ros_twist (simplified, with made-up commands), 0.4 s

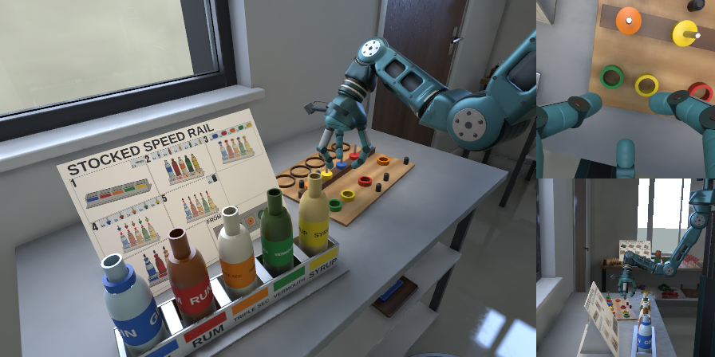R 455 -178 143, 0 1 -100, -59 -81 -1, 50, tips 0 -33 152, 29 16 152, -29 17 152. Base. Camera 293 481 503, 42 -74 -52, -89 -46 -6

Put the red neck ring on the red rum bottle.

twist: {linear: {x: -0.077, y: -0.206, z: -0.100}, angular: {x: 0.00, y: 0.00, z: 0.00}}
gripper: {position: 0.050}
thumb: {thumb_x: 0.000, thumb_y: 0.000, thumb_z: 0.000}
index: {index_x: 0.000, index_y: 0.000, index_z: 0.000}
middle: {middle_x: 0.000, middle_y: 0.000, middle_z: 0.000}
cmd_vel: {linear: {x: 0.000, y: 0.000}, angular: {z: 0.000}}
